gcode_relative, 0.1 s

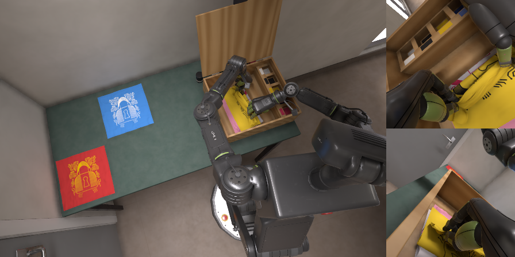R 398 22 50, -6 34 -94, -22 91 35, 0, tips 15 40 124, 21 50 126, 2 48 126, -12 47 122, -27 49 109. L 559 63 51, -8 34 -94, -19 92 35, 0, tips 15 -39 125, 22 -51 126, 6 -48 126, -12 -47 122, -28 -49 110. Base. Camera -19 338 1194, 32 -1 -95, -13 -99 -3

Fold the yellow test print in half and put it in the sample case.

T1 G91 G1 X0.4 Y-3.2 Z-1.9
T2 G91 G1 X1.1 Y-3.4 Z-1.8
